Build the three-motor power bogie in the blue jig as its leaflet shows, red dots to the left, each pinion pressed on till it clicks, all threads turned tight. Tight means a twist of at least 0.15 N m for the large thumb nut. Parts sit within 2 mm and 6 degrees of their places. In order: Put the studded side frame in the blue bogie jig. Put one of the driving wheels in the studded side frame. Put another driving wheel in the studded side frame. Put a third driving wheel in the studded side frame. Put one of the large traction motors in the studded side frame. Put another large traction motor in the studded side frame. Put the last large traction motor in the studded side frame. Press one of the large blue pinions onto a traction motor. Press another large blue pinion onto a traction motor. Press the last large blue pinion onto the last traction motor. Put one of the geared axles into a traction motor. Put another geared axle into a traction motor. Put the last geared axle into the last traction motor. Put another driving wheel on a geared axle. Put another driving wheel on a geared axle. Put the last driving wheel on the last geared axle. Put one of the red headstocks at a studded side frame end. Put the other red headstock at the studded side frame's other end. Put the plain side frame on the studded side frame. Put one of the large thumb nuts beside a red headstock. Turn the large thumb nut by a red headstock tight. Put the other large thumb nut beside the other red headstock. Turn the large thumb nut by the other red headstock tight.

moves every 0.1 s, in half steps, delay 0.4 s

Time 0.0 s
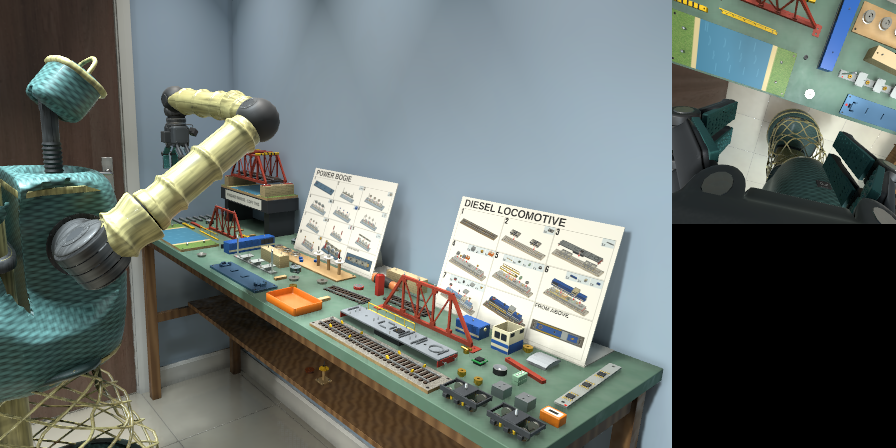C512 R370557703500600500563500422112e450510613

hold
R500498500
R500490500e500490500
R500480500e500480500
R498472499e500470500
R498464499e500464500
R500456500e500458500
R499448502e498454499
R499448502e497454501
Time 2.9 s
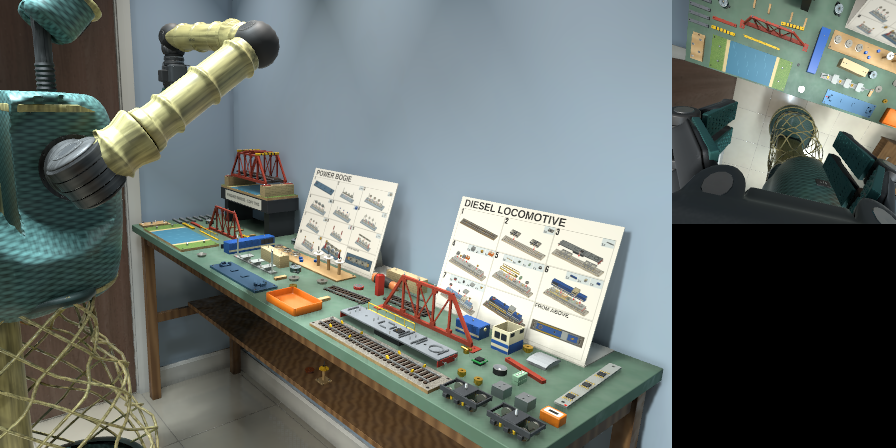C512 R370507703500600500563500422112e450460613

R500472500e503464502
R499482502e502474501
R499490502e500488500
hold
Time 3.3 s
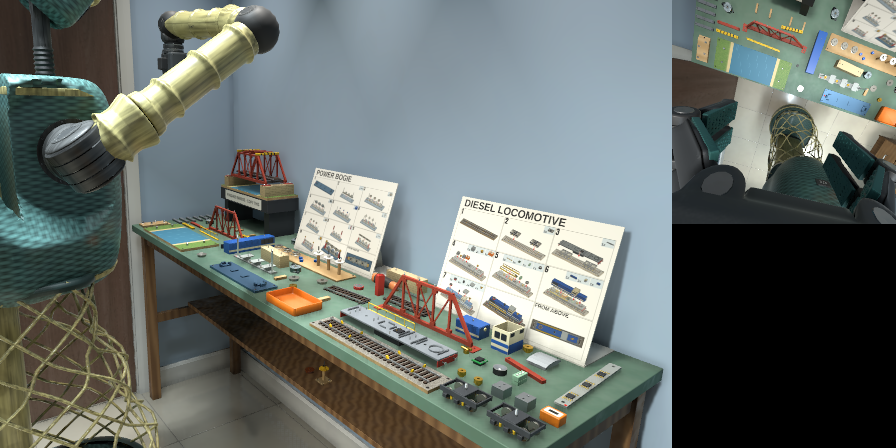C512 R370498703500600500563500422112e450451613

R500498500
hold
hold
R509512496500504500462
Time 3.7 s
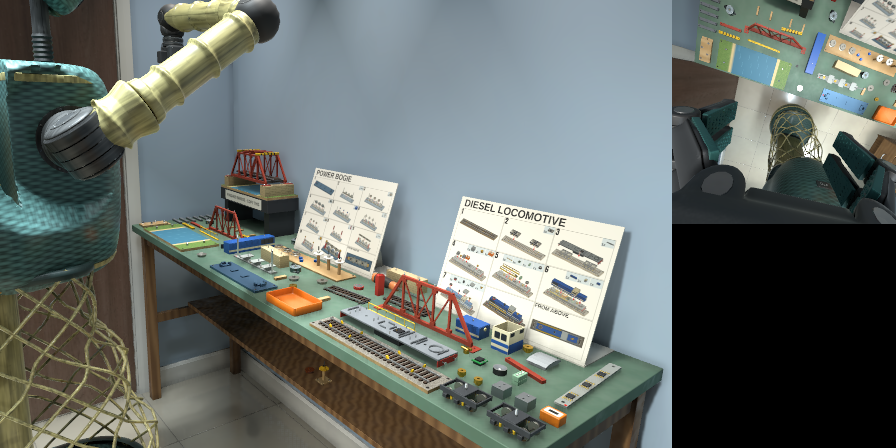C512 R370495703500600500563500422112e450448613

R520528489500510500500
R540552479500520500500
R555574472500530500500
R566586466500538500500
R568590465500542500500
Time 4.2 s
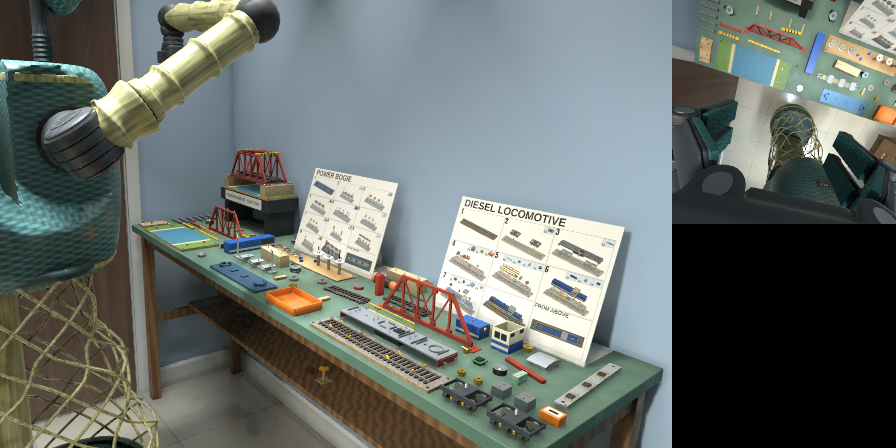C512 R372497703500600500561500421100e452449611

R569592464500546500500
R569594464500548500500
R568594465500550500500
R568592465500550500500
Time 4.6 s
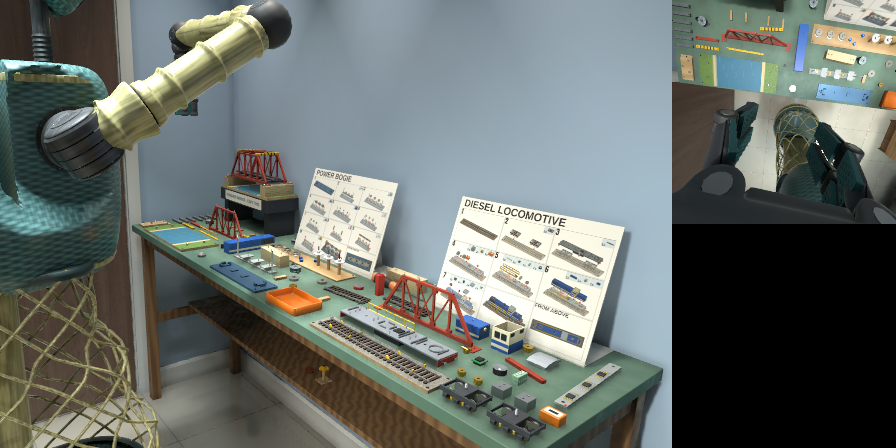C512 R386516696500600500537500407074e462454602

R568592465500550500500
R568592465500552500500
R569594464498552499500
R571592465498550499500
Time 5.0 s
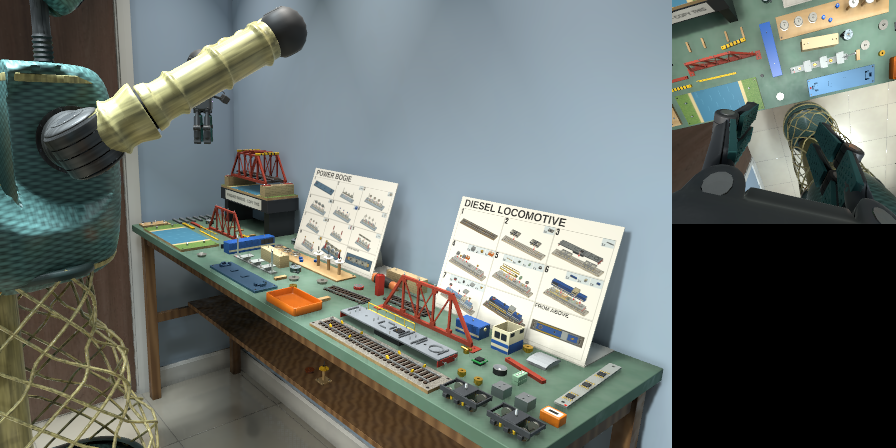C512 R399535689500600500504500400074e471459591

R568592465501548498500
R568592465501548498500
R568594465500546500500
R568594465500542500500e529546466
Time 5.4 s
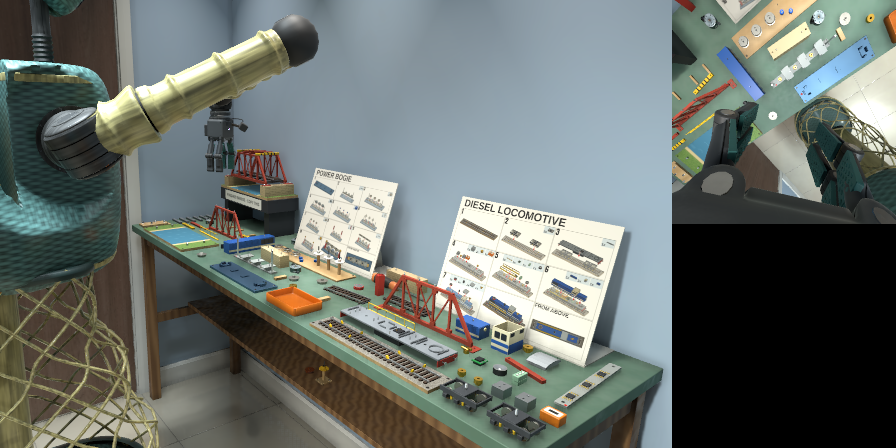C512 R415556681499600500466499406074e478465582

R565594468500538500500e527548469
R558594471501534498500e522546478
R537594480501520498500e516548496
R517588491e512546511
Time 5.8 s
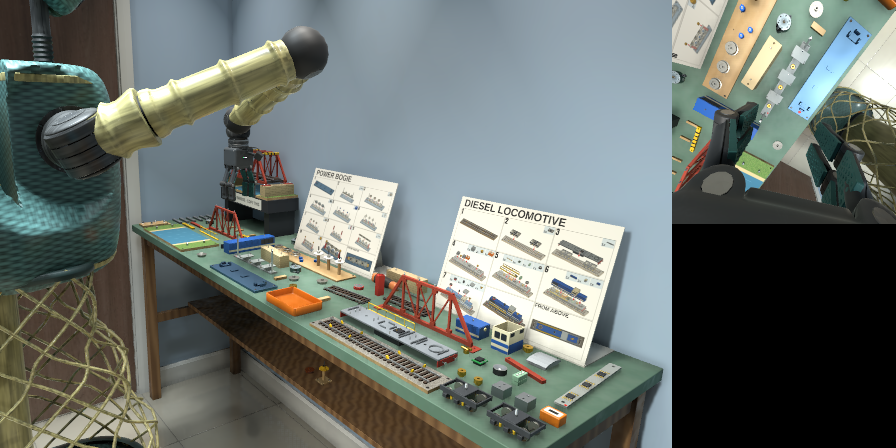C512 R430577673499600500435500424074e484474574

R505568499e508536518
R500542500
R498520499
hold
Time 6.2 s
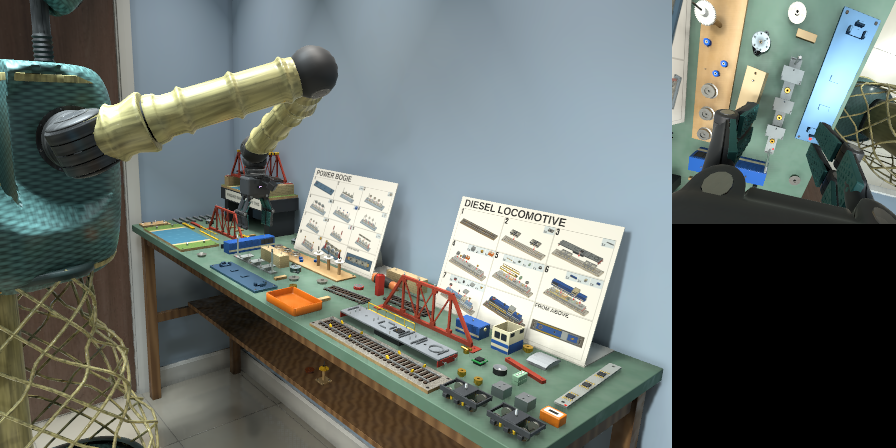C512 R441600668500600500421500439074e488485572

hold
hold
hold
hold
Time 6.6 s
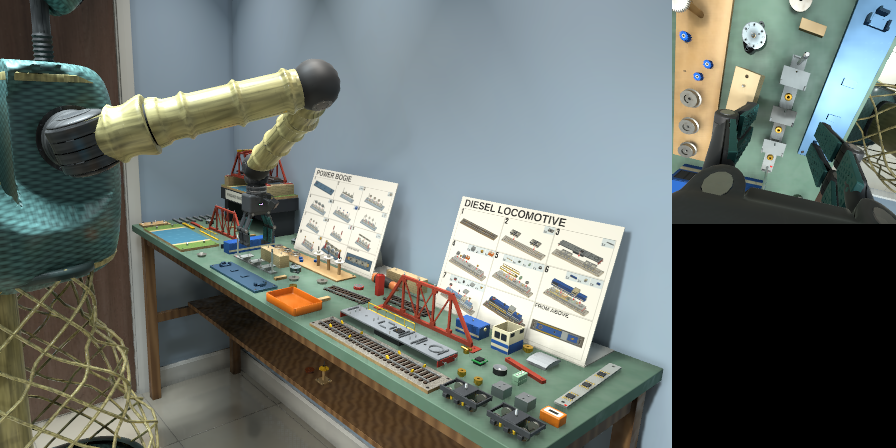C512 R441606667500600500421500438074e489488574

R499516502498500499478
R501536503498498499500
R501556503
R502564501
R498552499
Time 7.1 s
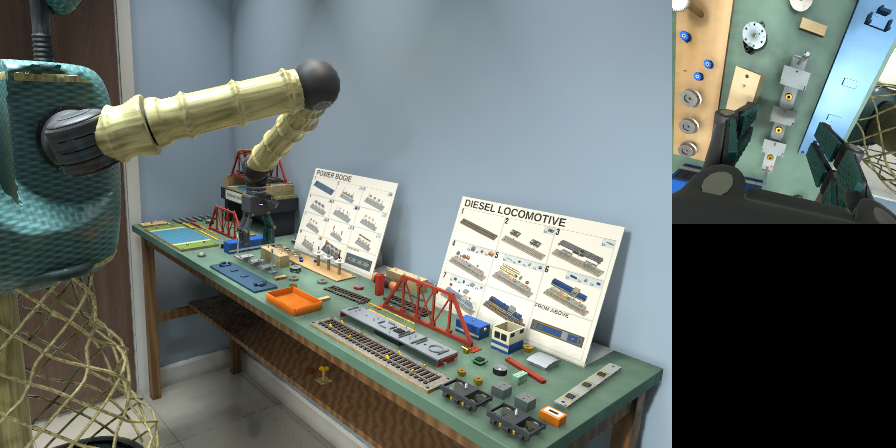C512 R441608668500600500421500438064e489489575

R500530500
R500514500
hold
R500500500
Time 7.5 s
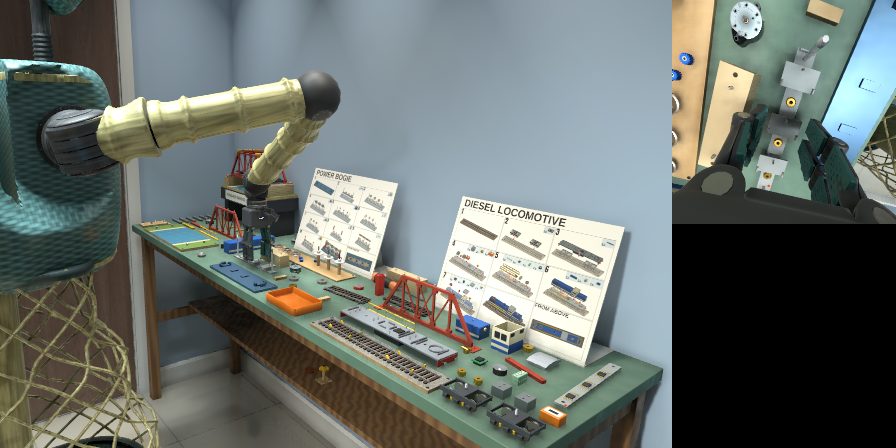C512 R441619668500600500422500438052e489495579

R500500500500500500483
hold
hold
hold
hold
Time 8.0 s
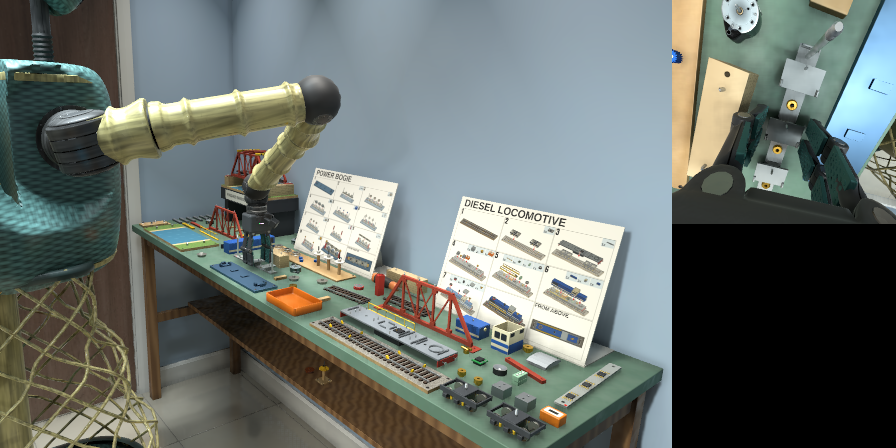C512 R441621668500600500422500438052e489496580

hold
hold
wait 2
R497500501500500500490
hold
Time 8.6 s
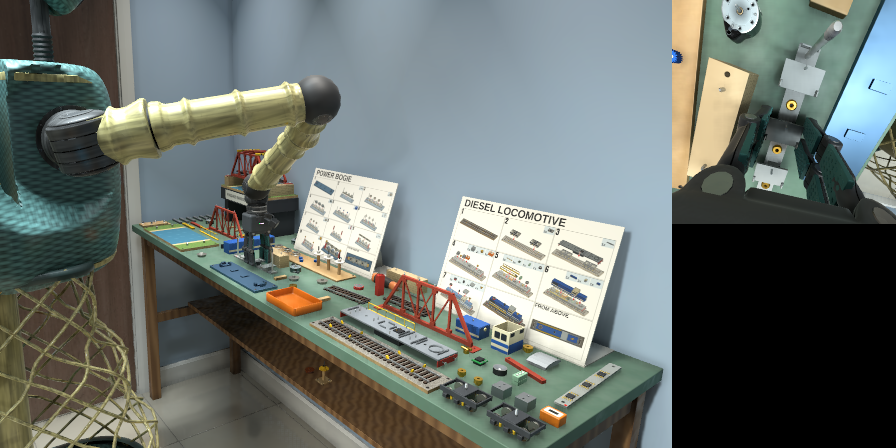C512 R441621668500600500422500438042e489496580

hold
R500500500
R500498500
R500484500
R498468499
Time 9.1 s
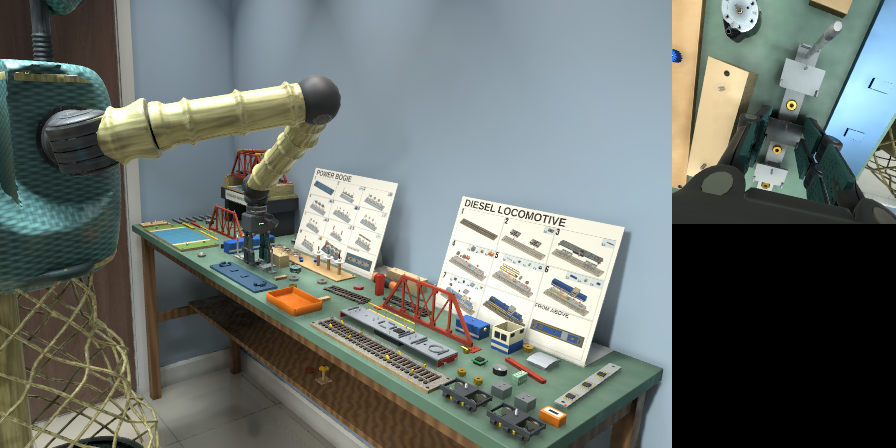C512 R441621668500600500422500438042e489496580

R495450497
R487442490e499470474
R468458472
R447484456499502502500
R445500452
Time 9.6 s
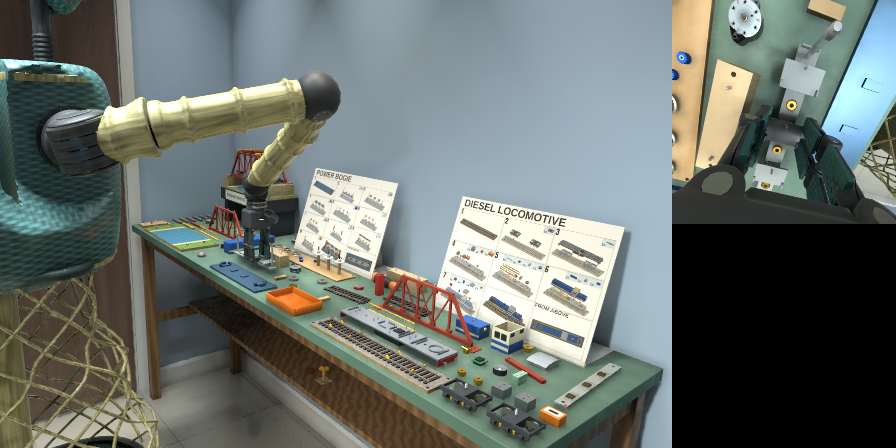C512 R440613667500600500422500438042e489492578

R453506461
R470514476
R487520490
R497516498
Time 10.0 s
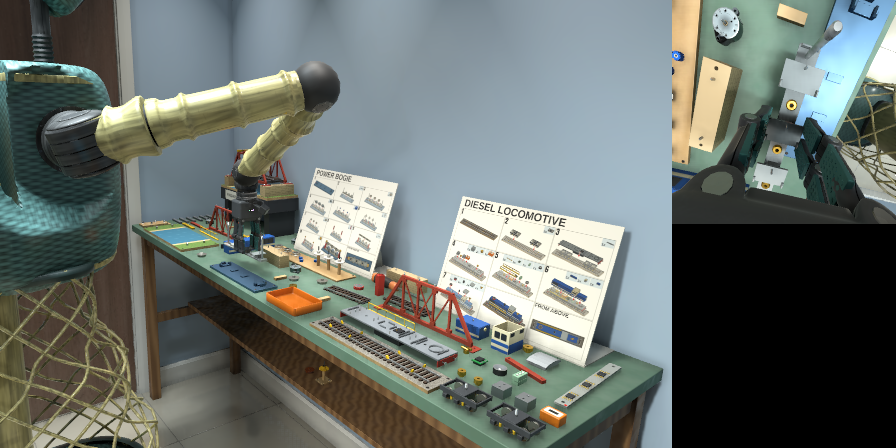C512 R430610658500600500421500438042e489489574

hold
hold
hold
hold
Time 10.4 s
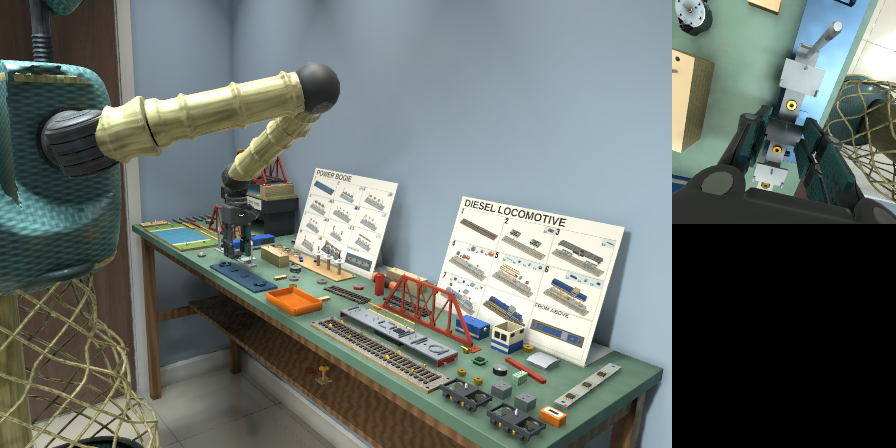C512 R427613656500600499421499438042e489490575

R505500487
R511500472
R521500452
R529500438e513504425
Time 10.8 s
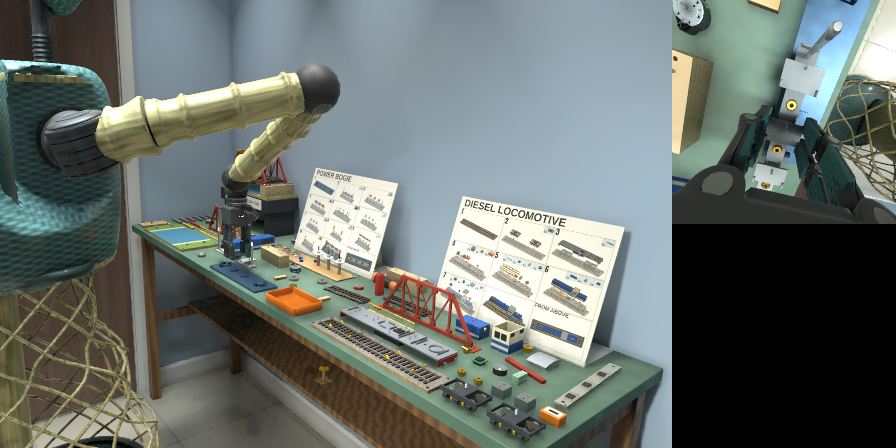C512 R427613656500600500421499438042e489490575

R530502432
R527504437501500498500
R517508459
R508512482
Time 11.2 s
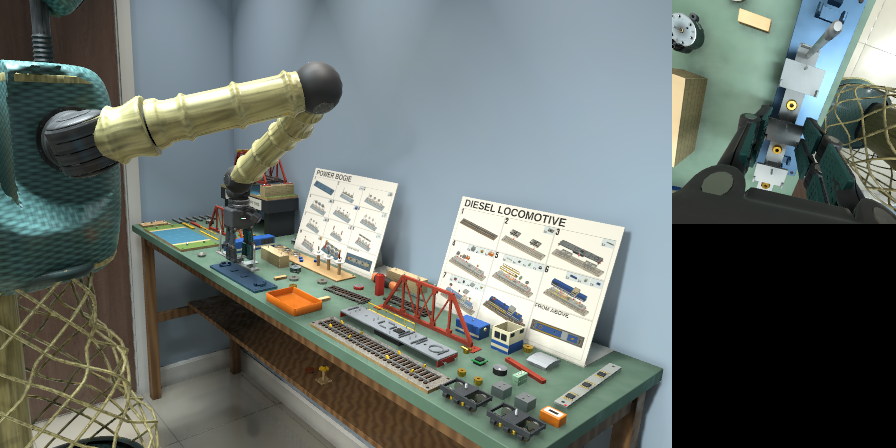C512 R432614647500600500421500438042e491490564

R503508495
hold
hold
hold
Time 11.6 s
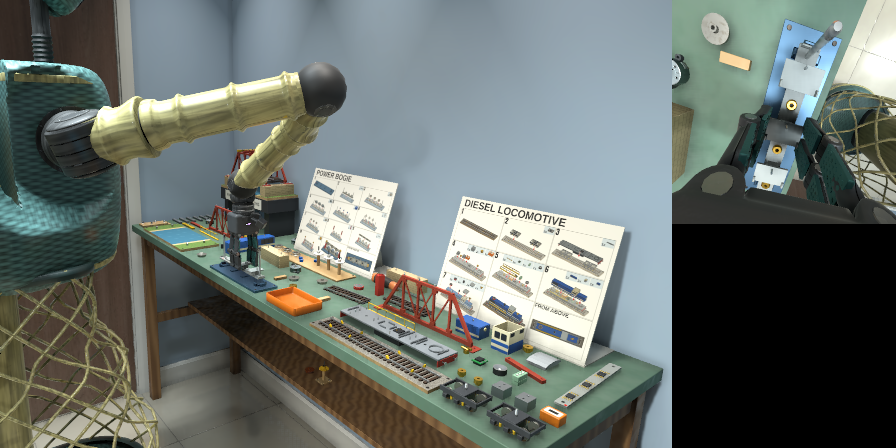C512 R436615637500600501421501438042e492491553

hold
R499502502
R500504500
R500506500
